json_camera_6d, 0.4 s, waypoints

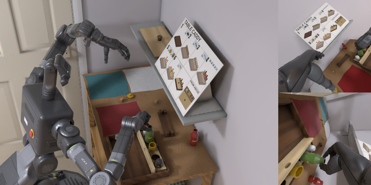R 48 175 1842, 64 45 63, -27 -63 73, 9, tips 16 30 124, 15 61 125, 7 45 62, -10 43 56, -22 42 51. L -115 -168 1872, 24 76 60, -97 12 23, 96, tips 15 12 123, 21 -106 124, 4 -106 125, -13 -107 122, -28 -104 102. Base. Camera 1468, 2 -77 -64
{"right": {"position": [0.048, 0.175, 1.842], "rotation": [-0.718, 0.636, 0.283, -0.272, -0.630, 0.727], "gripper": 0.009, "thumb": [0.016, 0.030, 0.124], "index": [0.015, 0.061, 0.125], "middle": [0.007, 0.045, 0.062], "ring": [-0.010, 0.043, 0.056], "little": [-0.022, 0.042, 0.051]}, "left": {"position": [-0.115, -0.168, 1.872], "rotation": [-0.099, 0.637, -0.765, -0.967, 0.120, 0.226], "gripper": 0.096, "thumb": [0.015, 0.012, 0.123], "index": [0.021, -0.106, 0.124], "middle": [0.004, -0.106, 0.125], "ring": [-0.013, -0.107, 0.122], "little": [-0.028, -0.104, 0.102]}, "base": [0.000, 0.000, 0.000]}

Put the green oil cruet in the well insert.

{"right": {"position": [0.048, 0.180, 1.847], "rotation": [-0.715, 0.640, 0.283, -0.272, -0.626, 0.731], "gripper": 0.000, "thumb": [0.017, 0.051, 0.117], "index": [0.019, 0.040, 0.117], "middle": [0.006, 0.045, 0.063], "ring": [-0.010, 0.044, 0.056], "little": [-0.021, 0.041, 0.052]}, "left": {"position": [-0.115, -0.168, 1.872], "rotation": [-0.099, 0.637, -0.765, -0.967, 0.120, 0.226], "gripper": 0.096, "thumb": [0.015, 0.012, 0.123], "index": [0.021, -0.106, 0.124], "middle": [0.004, -0.106, 0.125], "ring": [-0.013, -0.107, 0.122], "little": [-0.028, -0.104, 0.102]}, "base": [0.000, 0.000, 0.001]}
